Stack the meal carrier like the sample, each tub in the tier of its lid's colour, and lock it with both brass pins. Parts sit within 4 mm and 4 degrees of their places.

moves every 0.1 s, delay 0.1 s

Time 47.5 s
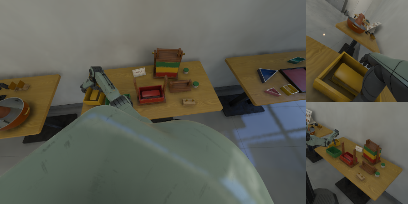C563 R375686371500600500400500505115t519467636i527642638m505642639r484641636e458623307 E543563

Ri501496503m500495504r500495503
Rt500501500i500496503m500495503r500494504
Rt500503501i500495503m500495503r500494503
Rt500504503i500495503m500495503r500495503
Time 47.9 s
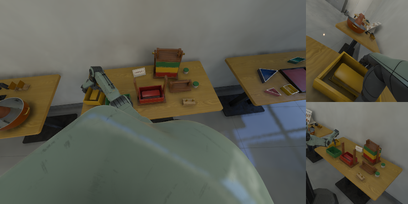C563 R375686371500600500400500505115t519470637i528636643m505636644r484635640e458623307 E543563

Rt500505503i500495503m500495503r500495503
Rt500505503i500496503m500495503r500496503
Rt500505503i500501500m500495503r500495502
Rt500505503m500495502r500494501
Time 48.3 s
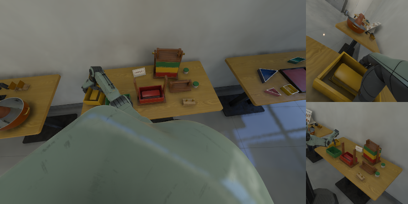C563 R374686371500600500400500505115t519475641i527632645m505631647r484630644e458623307 E543563

Rt500505503i500500499m500494501r500499500
Ri500498500m500499500
Rt500512503i500490504m500496501r500496501
Rt500522504i500484505m500492501r500496501
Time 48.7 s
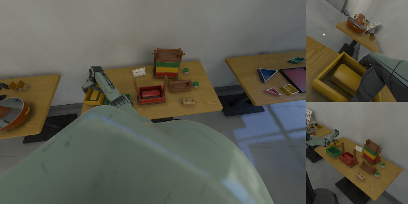C563 R375686371500600500400500505115t520480644i527632645m505627649r484627645e458623307 E543563

Rt499528504i499481505m500488501r500495501
Rt498525504m500487501r500494501
hold
R500493500i500482505
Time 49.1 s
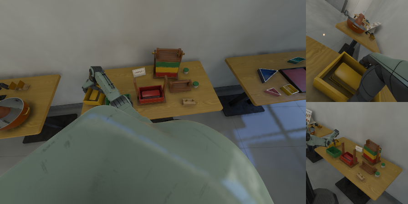C563 R375686371500600500400500505115t521485645i527630646m505628649r483628645e458623307 E543563

R500481500t497524503
R502465499
R506452496500501500500
R513457492500504500500t496522503i500481505r501494502
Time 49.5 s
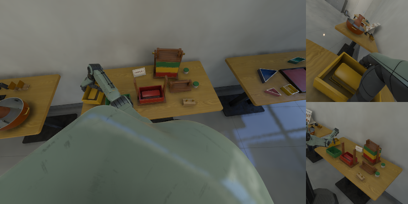C563 R375679371500600500400500505115t521485646i527630646m505628649r483628644e459624306 E543563

R519469488500507500500
R523478486500507499500
R527483484500508499500t495522503m501486502r501492502
R531490481499510500500
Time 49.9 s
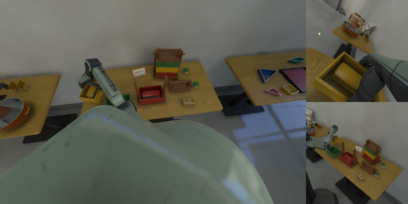C563 R383664366500600501401500513115t521485646i527630646m505628649r484628645e464632301 E543563

R535495479499512500500
R538495477499513500500
R541495475499514499500
R543495473500514499500
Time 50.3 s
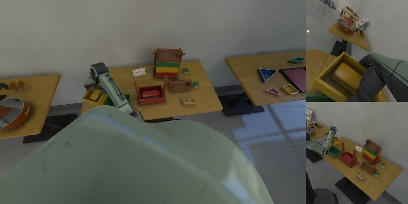C563 R395662359499600501404499528115t520485646i527631646m505629649r484628644e473645291 E543563

R544495473500514499500t494521502m501485501r501491502
R545495473499515499500
R545495473499515499500
R545495473499515499500
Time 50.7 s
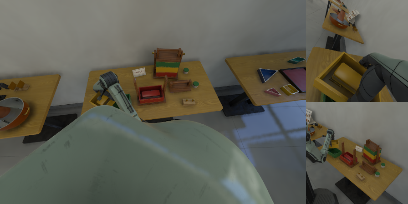C563 R416660345499600501414499551115t520485646i528631646m505629649r484629644e484655277 E543563

R545495474499515499500
R545496474499515499500
R546496475500515499500
R547497478500515499500
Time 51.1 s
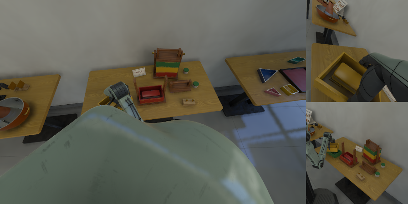C563 R434658335500600501426499567115t519485646i528631646m505629649r484629644e495661263 E543563

R548499482499515499500
R549502492499516499500
R550504503500516499500t494519502m501484502r501490503
R550503512500515499500
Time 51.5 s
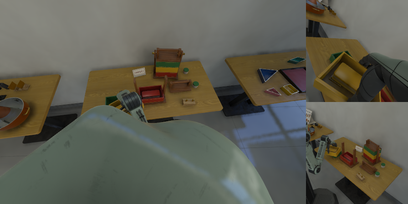C563 R454658326500600501443499582115t519485646i528631646m506629649r484629644e505663250 E543563

R550502517500515499500
R549501520500515499500r501488503
R548501520500515499500
R546500520500514499500
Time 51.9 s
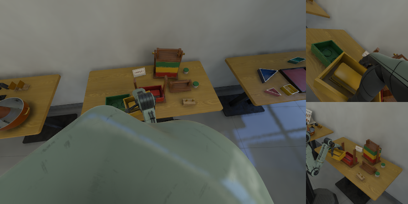C563 R479660332499600500467499594115t519485646i528631646m506629649r484629645e507664246 E543563

R542499519500513499500
R533499515501510499500
R522499510501507499500
R511498505
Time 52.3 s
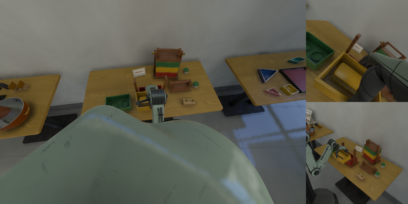C563 R495660339499600500484500599115t519485646i528631646m506629649r484629645e508663249 E543563

Rt495518502r500487503
hold
hold
R499499508499500500500
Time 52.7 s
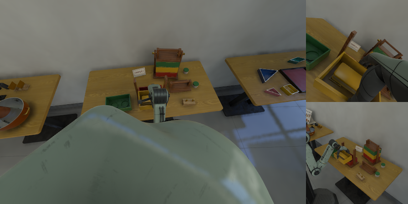C563 R499660341500600501488499599115t519485646i528631646m506629649r484629645e508663250 E543563

R497500518
R496501528
R496501534
R495500536
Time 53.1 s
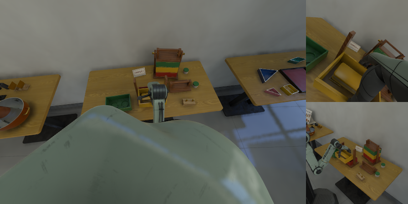C563 R498661348500600499488501599115t519484646i528631646m506629649r484629645e508663257 E543563

R495501535
R496505528
R498510518
R499510508
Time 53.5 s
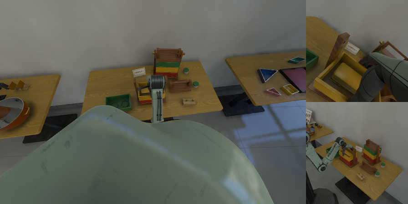C563 R496662362500600499488501599115t519484646i528631646m506629649r484629645e507660268 E543563

R500507502t496518502m500483502r501487503
R501504499
hold
hold
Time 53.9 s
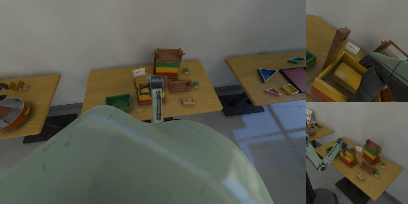C563 R496667366500600500488500599115t520484646i527631646m505629649r484628645e507661268 E543563

hold
R500501500t498509501i500490503m500492501r500494502
Rt499500500i500499500m500499500r500500501
Rt500499500i500501500m500501500r500501500
Rt500499500i500501500r500501499
R500500499t500501500i500501500m500501500
R500499499t500501499i500500499m500501498r500501499
R500492500t500495497i500504497m500505496r500504497
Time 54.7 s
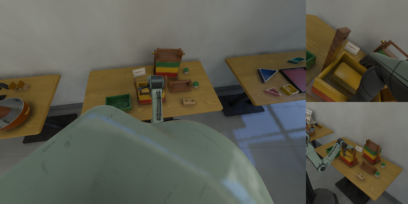C563 R496667366500600500488500599115t520481645i527634645m505631649r484630644e507661268 E543563

R500484498t500491494i500507494m500511492r500508494
R501477490t503489494i500511492m500511492r500512491
R503475479t501493496i500506495m500507494r500508494
R504482468t499497498i500502499r500505496
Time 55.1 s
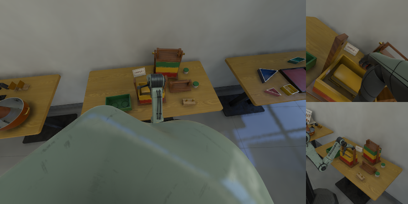C563 R496660363500600500488500599115t521473640i527640640m505640642r484638639e507660270 E543563

R505491463499500500500i500498501r500501499
R504496468
R503498478
R501500490m500499500
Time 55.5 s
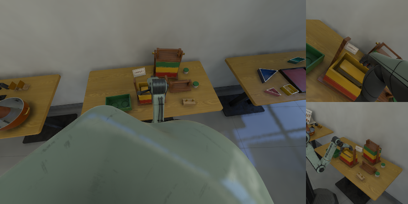C563 R498655350500600500488500599115t520471638i527641638m505642639r484642635e508662263 E543563

hold
R500500500
hold
hold
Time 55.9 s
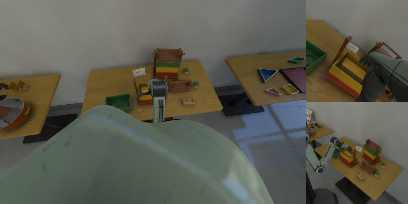C563 R498655347500600499488501599115t520471638i527641638m505642639r484642635e508662261 E543563

Rt500502501i499498502m500492502r500498501
Rt501506505i496493506m500458501r499479504
Rt503511507i494489508m501424478r500428492
Rt498515508i493487507m502425455r502413461
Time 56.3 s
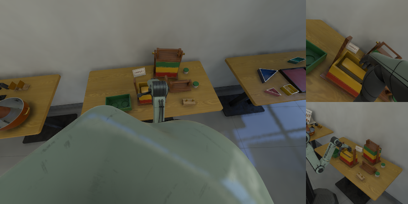C563 R498655347500600499488501599115t520474641i525638642m505615642r483629638e508662261 E543563

Rt501512506i496489505m503455454r504435443
Rt500506503m502485473r503475454
Rt500502501
Rm500499495r500499493
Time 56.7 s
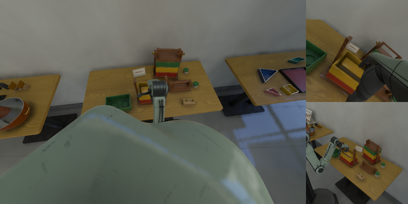C563 R498655347500600499488501599084t521487647i520626648m508554595r486549587e508662261 E543563

R502500499t499502501i500498501
R512500495t499505501i499496501
R524500491t500508501i500493501
R537500488t500511501i500491501
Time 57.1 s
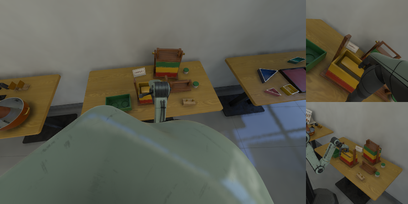C563 R502655345500600499488501599079t520489648i519622649m508553590r486548580e509662261 E543563

R547501486500501500500t500510500i500490500
R551502489t500507500i500490500
R551503493t500505499i500489500
R552504499t500503498i500495500
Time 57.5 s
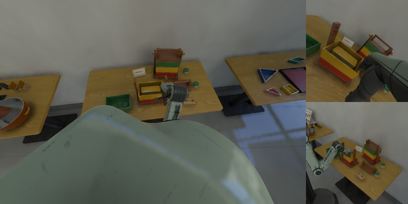C563 R522656340499600500488500599060t520502650i520609650m508553590r486548580e512663257 E543563

R553505504500501499500i500496500
R553506510t500504500
R553506515t500505500
R550507520500501499500t500506500i500494500m500500499r500500499
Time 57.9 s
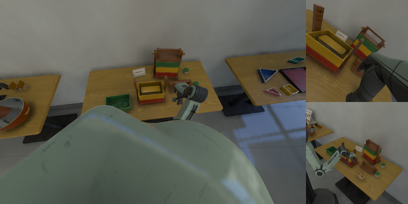C563 R546658343499600500489500599054t520506649i520603650m508553590r486548580e520661261 E543563

R548508524t500501500i500499500m500499500r501500500
R546509527500501499500t500501500i500499500
R545511530i500503500
R542513533
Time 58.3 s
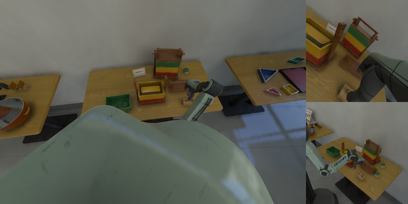C563 R567662353499600499490501599049t520509649i520601650m508552590r487548580e531657270 E543563

R538514536501501499500m500501500r499500500
R535515538
R533516540
R529517542501501498500
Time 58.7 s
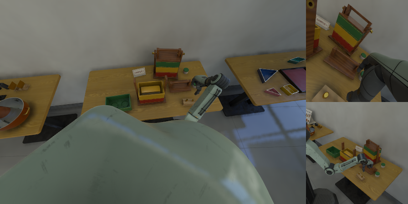C563 R584668369499600499491501600049t520509649i520603650m508553590r486548580e541651281 E543563

R525518543
R521518542501501499500
R518517540
R514514533
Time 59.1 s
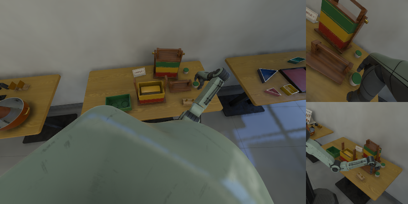C563 R596676387499600499492501600049t520509649i520603650m508553590r486548580e550641292 E543563

R510510525
R505506515
R500502507
R498500502501501499500
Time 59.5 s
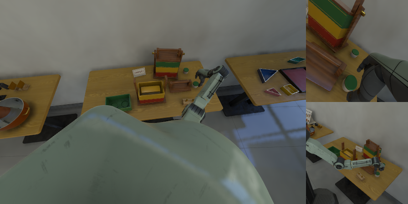C563 R600680395499600499492501600050t520509649i520603650m508553590r486548580e554633300 E543563

hold
Rt500501500
R500507501t500504500i500496500
R500516501t500506500i500495500
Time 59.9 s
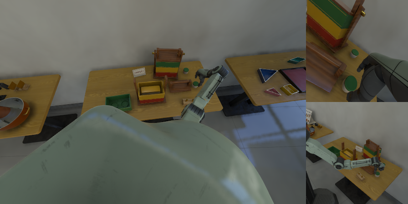C563 R600680396500600500493500600049t520509649i520603650m508553590r486548580e554633300 E543563

R500520501i500495500
R500519501t500505500i500495500
R499513500t500504500i500495500
Rt500504500i500495500
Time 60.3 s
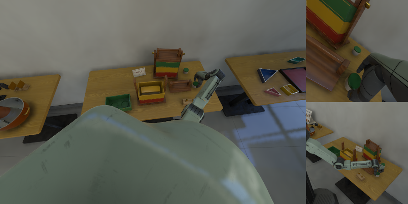C563 R600689396500600500493500600040t520516649i520596650m508553590r486548580e554633300 E543563

Rt500504500i500495500
Rt500504500i500495500
Rt500504500i500495500
Rt500504500i500495500
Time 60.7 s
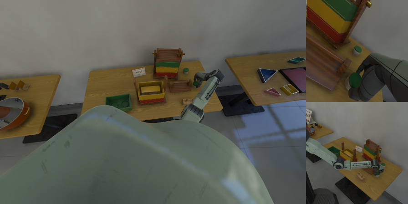C563 R600689396500600500493500600033t520520649i520591650m508553590r486548580e554634299 E543563

Rt500502500i500497500
Rt501508499i501491499m500500497r500501497
Rt501514498i502486498m500499496r500500496
Rt501515497i502485497
Rt501517497i502484497m500500496r500500497
Rm500500496r500500497
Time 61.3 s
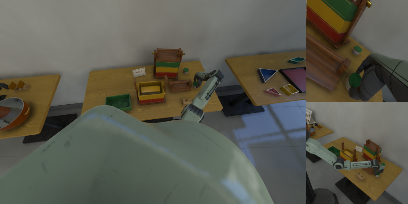C563 R600689396500600500493500600029t520522649i520588650m508552586r486548576e553634299 E543563

Rm500500496r500500497
R500497500m500500496r500501497
R500491500m500500496r500501497e500491499
R500482500e500482499
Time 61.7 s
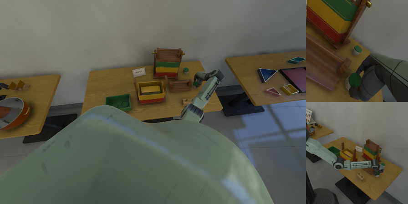C563 R600689396500600500493500600028t520523648i520588650m508552581r486549573e553634299 E543563

R500476500m500500497r500501497e500478500
R500474499e500479500
R500476500m500501498r500501498e500480500
R500480500r500501498e500481500
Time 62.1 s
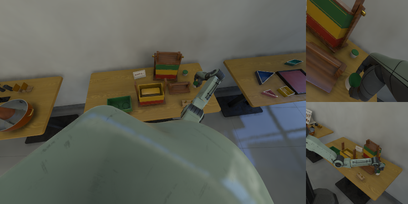C563 R600688396500600500493500600028t520523648i520588650m508552577r486550569e554634299 E543563

R500483500e500481500
R500488500e500482499
Re500490499
hold
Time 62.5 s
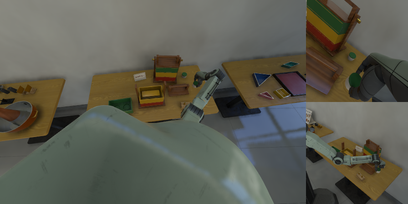C563 R600688396500600500493500600029t520523648i520588650m508553576r486551567e554634299 E543562

hold
hold
hold
R494493490
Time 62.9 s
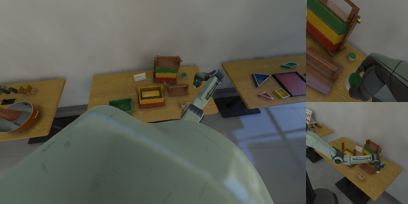C563 R600689396500600500493500600029t520523648i520588650m508553576r486551567e553634299 E543563

R487488481500499500500
R482484474
R480481471
R479480468500499500500
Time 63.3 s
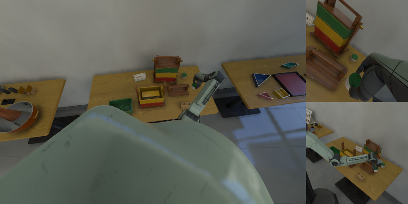C563 R595685389501600500492500600029t520523648i520588650m508553576r486551567e549641293 E543563

R477479466
R474478464
R470477462499499501500
R467478462
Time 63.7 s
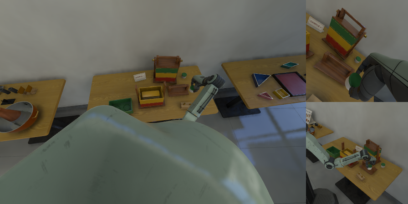C563 R585675375501600501491499600029t520523648i520588650m508553576r486551567e541650282 E543563

R463481464499499501500
R459484467
R455488471498498501500
R451493475
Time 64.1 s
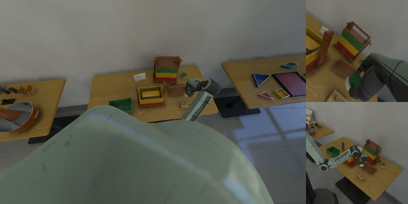C563 R567666357501600501490499600029t520523648i520588650m508553576r486551567e531657272 E543563

R448497479499499501500
R447500482499499501500
R446502485t502516498m500501499r500501500
R446504488500499501500
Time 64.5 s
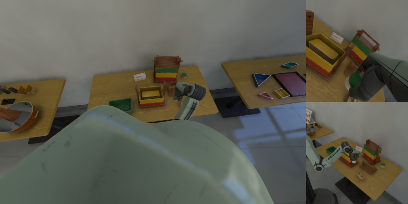C563 R544665349501600500489500599029t520523648i520588650m508553576r486551567e520661262 E543563

R446505489500498501500
R447505488
R447505488
R447505488
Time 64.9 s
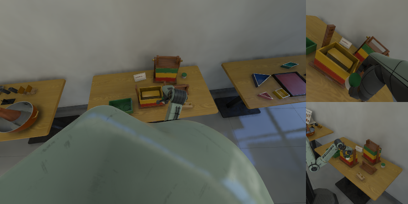C563 R520667343501600500487500599029t520523649i520588650m508554576r486552567e511663251 E543563

R449504489500499501500
R451504489
R453504490500499501500
R454504491
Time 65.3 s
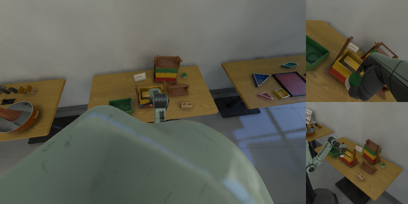C563 R498669339501600500487500599029t520523649i520588650m508554576r486552567e508664241 E543563

R453506493500499501500
R452508495500498501500
R450510499
R449512503
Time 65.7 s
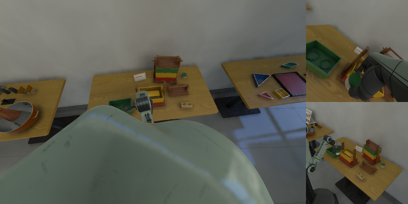C563 R476672336501600500485500599029t520523649i520588650m508554576r486552567e509664240 E543563

R449515508500499501500
R450517513
R453519516500499501500
R458520519
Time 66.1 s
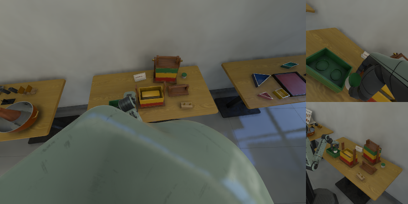C563 R454679340501600500484500599029t520523649i520588650m508554576r486552567e506664247 E543563

R466518519500499501500
R476513515
R487508510
hold
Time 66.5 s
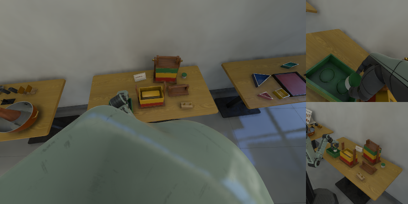C563 R441686346501600500483500599029t520523649i520588650m508554576r486552567e499663255 E543563

R500500501
hold
hold
R500508500
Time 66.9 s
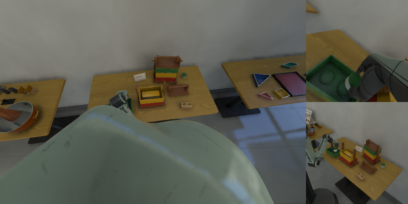C563 R440687348500600500483500599029t520523649i520588650m508554576r486552567e498662256 E543563

R500517499501500499500
R501524499
R500527499
R500525500
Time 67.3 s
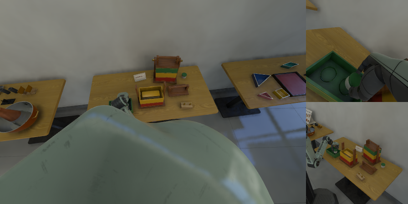C563 R440695347501600501483499599029t520523649i520588650m508554576r486552567e500663254 E543563

R500520500
R501513500
R500508499
R500504500
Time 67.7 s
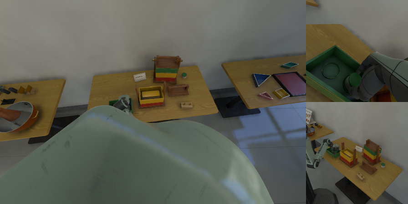C563 R440703347501600501483499599029t520523649i520588650m508554576r486552567e501663252 E543563

R500501500
hold
hold
Rt501508499i501492499
R500499500t501500500i500499500
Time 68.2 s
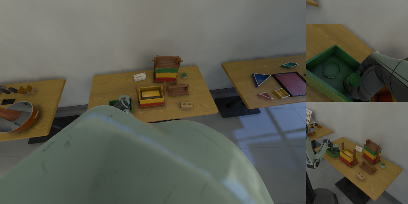C563 R440704347501600501483499599029t520523649i520588650m508554576r486552567e501663251 E543563

Rt500499500i500501500
R500499500
Rt499500500i500501500
R500498500t500499500
